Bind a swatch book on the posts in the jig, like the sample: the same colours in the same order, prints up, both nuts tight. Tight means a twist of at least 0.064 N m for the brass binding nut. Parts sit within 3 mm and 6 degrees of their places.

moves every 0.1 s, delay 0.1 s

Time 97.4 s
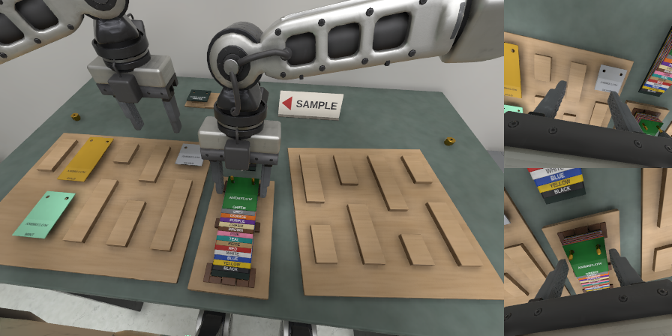C552 R494584299498598480599500489065e564515297 L453574329500600500599500489066e392533292 E506552

R515480505 L521519498
R528479510501500500469e525485491 L527525497500499500500e515508512
R540486513502501499500 L523522497
R547495515503501499500 L515514498
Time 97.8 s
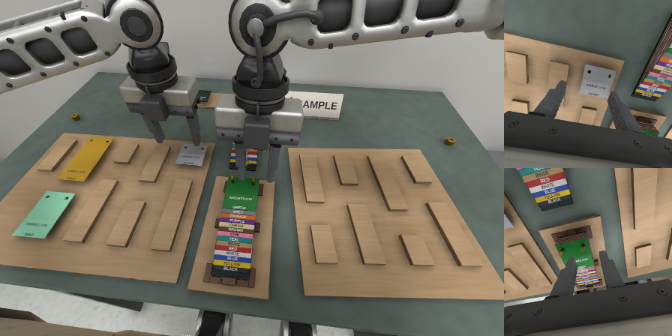C552 R502576302498598481599500489034e570510294 L462583328500600500599500489066e397536296 E506552

R549500516 L508507499
R550501517502500500500
R550501517503501499500
R550500516e533501480
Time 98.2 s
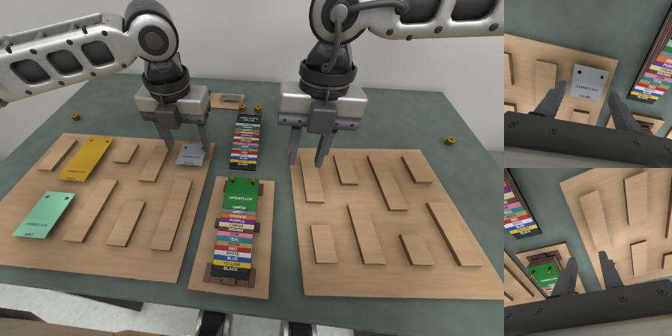C552 R527576310498599485599500487034e591511285 L465585327500600500599500489066e400538298 E506552

R549500516502501499500e529501480 L500500500
R549500517503501499500e527503480
R550500517503500499500e525503479
R550500517502500500500
